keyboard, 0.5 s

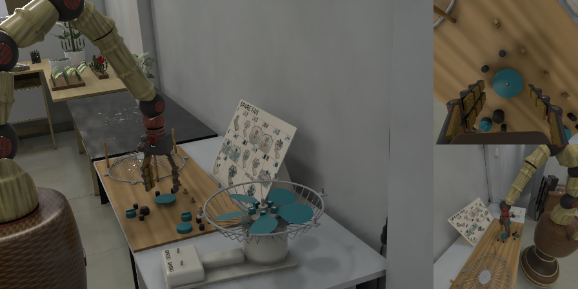R -237 678 1550, 0 100 0, 92 0 -39, 84. Base. Camera 1476, -3 33 94, 100 8 0

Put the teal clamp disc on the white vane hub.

> d5 f31 s2
